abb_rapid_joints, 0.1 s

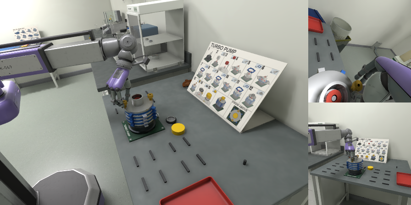R joints 28 92 186 -32 -112 119, 543 -376 156, 0 1 -100, -90 -44 0, 24, tips 12 28 121, 24 68 123, 6 66 122, -9 31 73, -17 31 62. Torso joints 689. Base. Camera 359 -954 516, 41 73 -54, 83 -55 -11
MoveAbsJ [28.2,91.6,186.3,-31.6,-112.3,119.0], vmax, fine, tool0;
g_MoveTo 24.1;
Set_thumb [12.5,27.5,120.9];
Set_index [24.3,67.7,122.9];
Set_middle [5.6,65.6,121.6];
Set_ring [-8.7,30.7,72.9];
Set_little [-16.7,31.4,62.4];
Set_torso [688.7];
Set_base [0.0,0.0,0.0];

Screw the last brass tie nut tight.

MoveAbsJ [27.5,91.5,167.1,-34.3,-107.0,110.3], vmax, fine, tool0;
g_MoveTo 26.6;
Set_thumb [13.0,25.5,120.6];
Set_index [24.3,68.1,123.0];
Set_middle [5.6,67.4,121.4];
Set_ring [-8.7,30.7,73.8];
Set_little [-16.7,31.4,63.6];
Set_base [0.0,0.1,0.0];
